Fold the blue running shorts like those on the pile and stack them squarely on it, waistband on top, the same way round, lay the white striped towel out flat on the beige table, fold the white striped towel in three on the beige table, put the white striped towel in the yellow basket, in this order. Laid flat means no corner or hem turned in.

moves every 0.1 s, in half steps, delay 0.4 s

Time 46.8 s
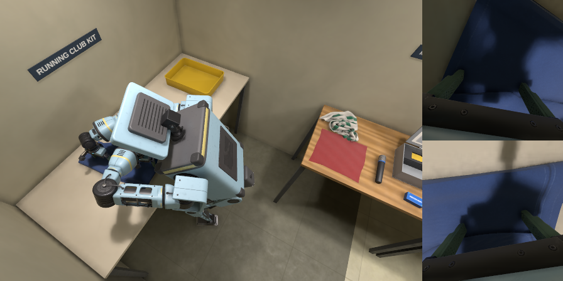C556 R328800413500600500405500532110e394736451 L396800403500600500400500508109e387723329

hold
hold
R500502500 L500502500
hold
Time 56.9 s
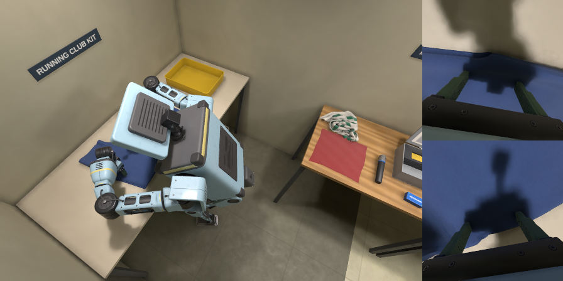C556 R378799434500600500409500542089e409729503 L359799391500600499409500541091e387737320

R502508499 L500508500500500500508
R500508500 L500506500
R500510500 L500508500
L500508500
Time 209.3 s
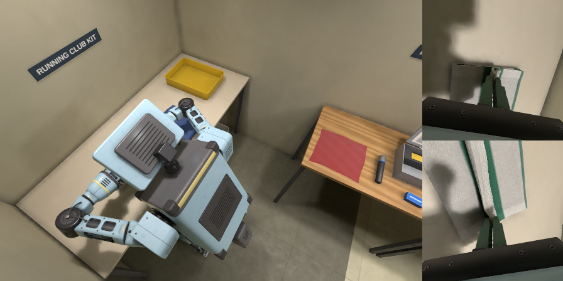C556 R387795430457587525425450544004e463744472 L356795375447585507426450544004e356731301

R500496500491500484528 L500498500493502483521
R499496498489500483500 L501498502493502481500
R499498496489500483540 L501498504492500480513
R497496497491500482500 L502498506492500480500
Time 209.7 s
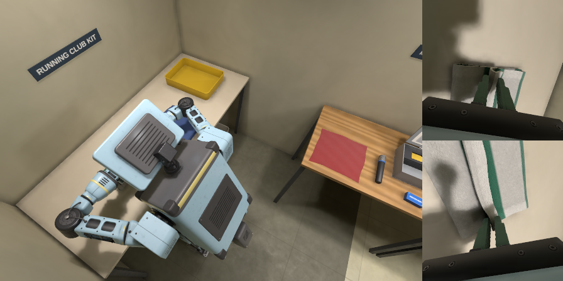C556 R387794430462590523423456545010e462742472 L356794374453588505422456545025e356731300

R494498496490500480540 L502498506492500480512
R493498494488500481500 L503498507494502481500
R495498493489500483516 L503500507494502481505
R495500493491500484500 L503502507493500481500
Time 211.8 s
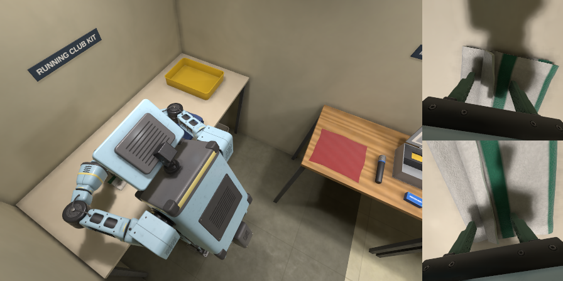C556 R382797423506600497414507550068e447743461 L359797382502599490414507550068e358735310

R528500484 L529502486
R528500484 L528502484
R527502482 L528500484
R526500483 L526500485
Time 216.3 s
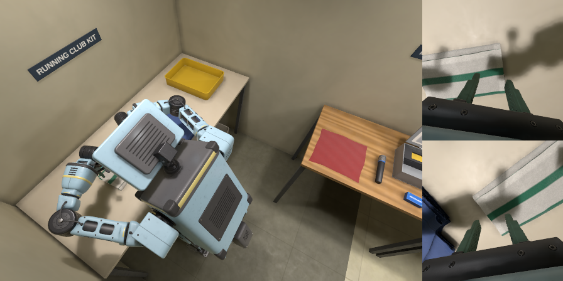C556 R385771425501600499425500434048e450731464 L358771376500600500425500434047e357721298

R488496507500480500497 L488496507501480502500
R491496506500486500497 L491498506501486502500
L497498503500494500500
R498500501500498500500
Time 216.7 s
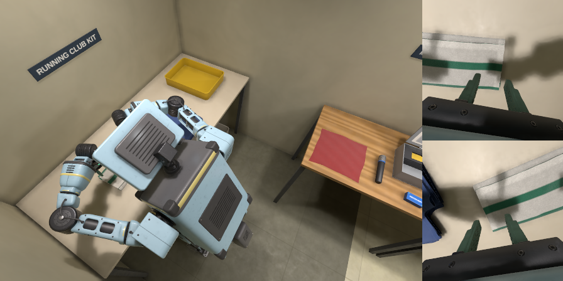C556 R381770428500600500442500419048e448730462 L354769378501600500442501419047e357720301

L500500500
hold
hold
hold
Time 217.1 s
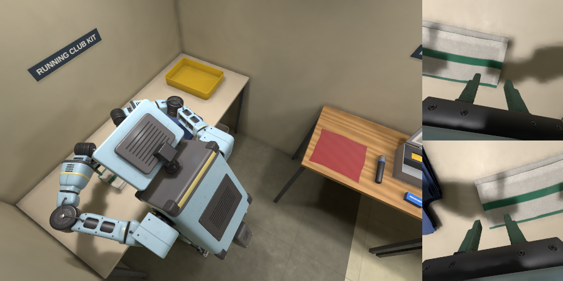C556 R379769429500600499449500414045e447730461 L353769379500600500449500414047e357719302

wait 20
R500512500 L500512500500498500500
R500526500500500500503 L500528500
R498542501 L499542503
R496550500501498502500e501518502 L500550504
R496554500 L499556503498498501500
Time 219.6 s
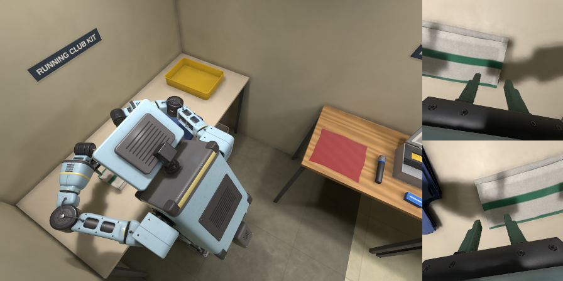C556 R379770428500600499449500414045e447730461 L353770379500600500449500414047e357720302

R496552501 L501556502
R496552501 L499554503
R496552500 L499554503
R497550499500498500500 L499550503
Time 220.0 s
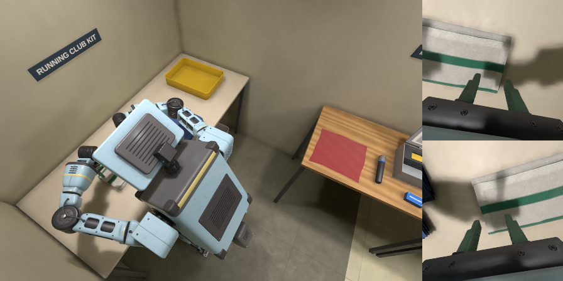C556 R379779428500600500450500413048e447734462 L353779380500600500450500414047e357724302

R497542499 L501542502500498500500
R497530499 L501532502
R498522501 L501524502
R498512501 L500512500
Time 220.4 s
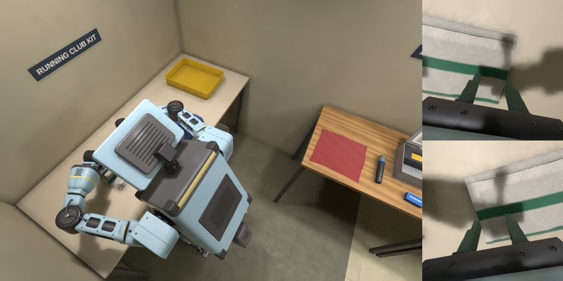C556 R378790429500600500450500413048e447739462 L353791380500600499450500413047e356730303

R500504500 L500504500
hold
hold
hold
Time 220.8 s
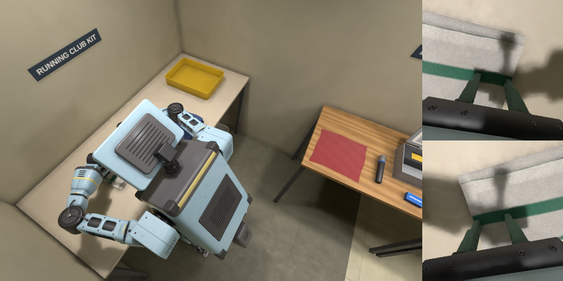C556 R377797429500600500451500413048e447744461 L353797381500600499451500413047e356734304

R500504500 L500502500
R500506500 L500506500
R500508500 L500508500
R500508500 L500508500
R500510500 L500508500
R500510500 L500508500
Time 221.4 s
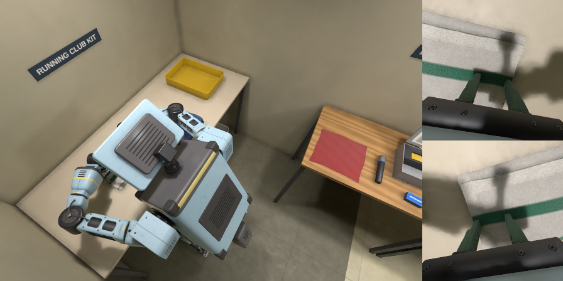C556 R377797429500600500451500413048e447744461 L353797381500600499451500413047e357734304

R500510500 L500508500
R500510500 L500510500
R500510500
hold
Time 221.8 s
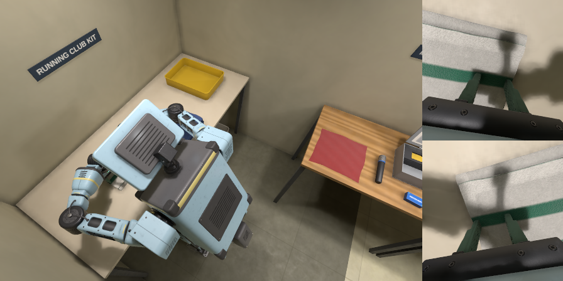C556 R377799429500600500451500413048e448745461 L353799381500600499451500413047e357735304

L500508500500500500500
hold
R500508500
hold
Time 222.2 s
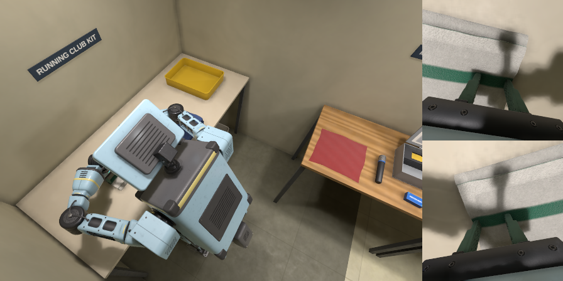C556 R377800429500600500451500413048e448745461 L353800381500600500451500413047e357735304

hold
R500508500500500500493 L500508500500500500494
R499508496 L501508502
R498508494500500500490 L501508504500500500490
R496508495 L502508506
R496510495501500497490 L502508506497500499490
R495508493 L503510507
R497508497500500500494 L501510504500500500493
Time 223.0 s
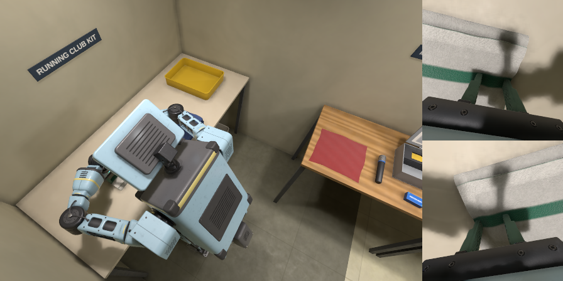C556 R377800428499600500451500413041e447745461 L353800381499600500451500413041e357735304

R498508494 L504508505500500500500
R498510494500500500492 L503510503499500498492
R495508493 L502510506
R496508495499500498492 L502508506498500501491
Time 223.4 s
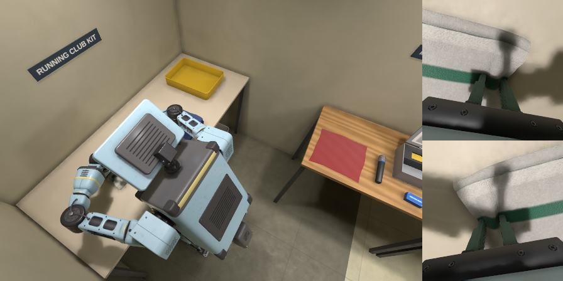C556 R376800427500600500451500413022e446745459 L354800383500600500451500413022e357735306

R495510493 L505508507
R496510495500500500494 L502510506500500500494
R498508494500500500494 L501510504499498498494
R499508496500500500494 L501508504499498498494
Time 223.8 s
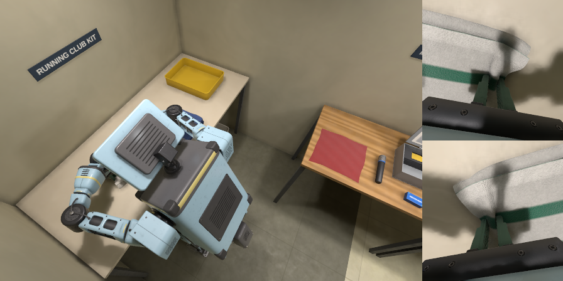C556 R376800426499600500451500413016e445745459 L354800383500600500451500413017e357736307

R499510496500500500494
R499508498500500500494
hold
L500510500
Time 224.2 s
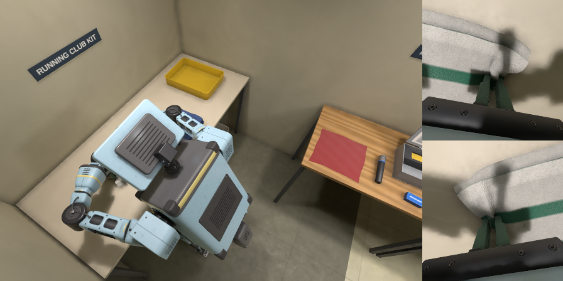C556 R375800425499600500451500413012e445745458 L355800384500600500451499413012e357736308

hold
L500510500500500500500
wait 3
R500498500499498498500 L500496500
R500484500 L500482500
R500468500 L500466500
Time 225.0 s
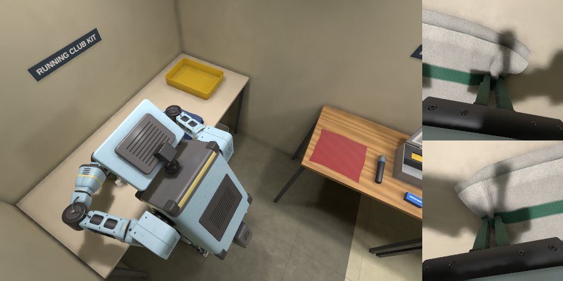C556 R375800424499600501450500413011e445745458 L355800385499600500451500413012e357736308

R500454500500498500500 L500452500500498500500
R502448499499496498500 L498448501
R502448499 L498448501499498498500
R500448500 L498446501
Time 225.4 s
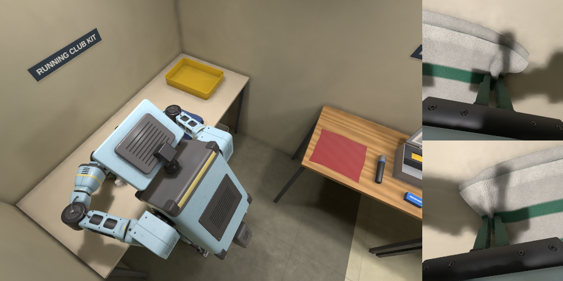C556 R375797424500600500451500413010e444745458 L355798385500600500451500413012e357735308

R499446498500502500500 L496446501500502500500
R500444496500506500500 L494444500500506500500
R501444493500508500500e497466497 L491444499500508500500
R501448491500508500500 L489448500500508500500
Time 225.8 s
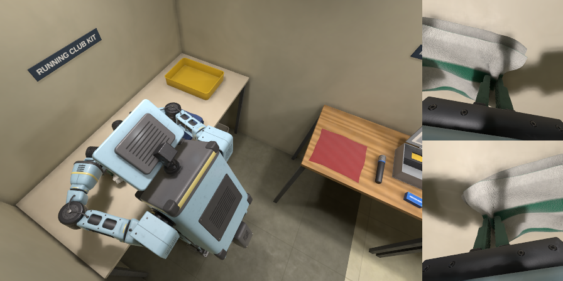C556 R375786424500600500452500412010e444740458 L355786385500600500452500412012e357730308

R501454491501510497500 L485454500500510500500
R502462488501514497500 L483462500500516500500
R503470486500518500500 L481470501500520500500
R502474484501522502500e501474497 L479476502500522500500
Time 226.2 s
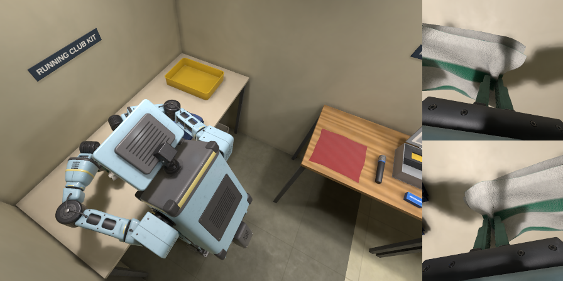C556 R375774423500600500448500414010e443734458 L353774385500600500448500414012e358724308

R503478480500524500500e497464493 L477478503500524500500
R504480477500524500500e497472493 L474480504500524500500
R504484477500524500500e494484491 L474484504500524500500
R502488478500526500500 L474488506500526500500
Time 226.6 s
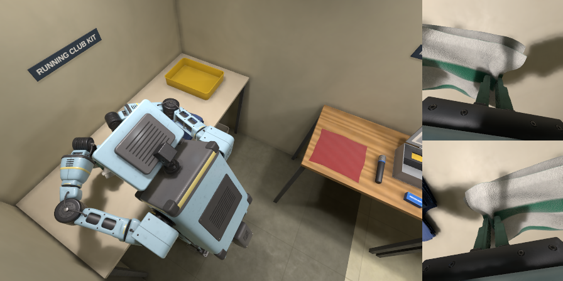C556 R376765420500600500437500422009e442727456 L349765385501600500437500423011e359720309

R501492476499526498500 L476492505500526500500
R501492476500526500500 L476492505501526502500
R501494476500524500500 L477494507501524502500
R499496477500524500500 L480496508500524500500
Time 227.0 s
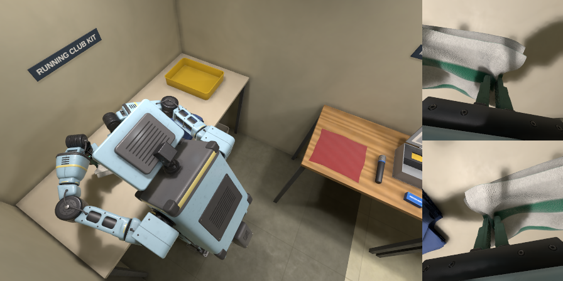C556 R376762415500600500426500433009e441723455 L344762386501600500425500434011e360719311

R498496475500526500500 L481496507500526500500
R498496475500526500500 L481498506500526500500
R496498474500524500500 L481498507500524500500
R496498474500524500500 L484500509500524500500
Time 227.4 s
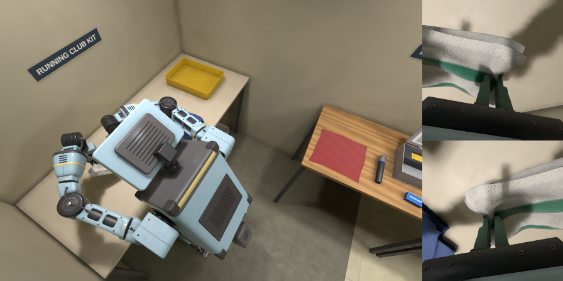C556 R377761410501600500414500448009e439722452 L339761388500600500414500449011e360718314

R496500474500524500500 L485500510500526500500
R494500474500524500500 L485500510500526500500
R494500474500526500500 L485500510500526500500
R493500473500526500500 L487500510500524500500
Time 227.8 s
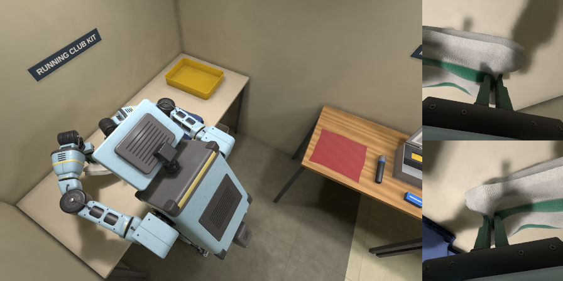C556 R376760404501600499406501467009e436722448 L334760389501600500406501467011e362718319

R491500473501524502500 L489500509501524502500
R492500475501522502500 L489500509501522502500
R494500479500520500500 L490500506500520500500
R493500483500516500500 L491500506500516500500
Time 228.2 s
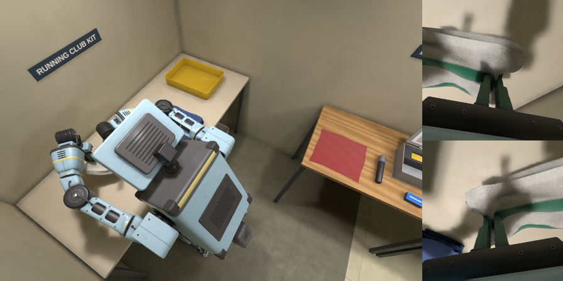C556 R375760398501600499401501485009e434721445 L331760392501600500401501485011e364718323

R496500489500512500500 L495500504500512500500
R498500494e500486494
hold
R500498500 L500498500500502500500
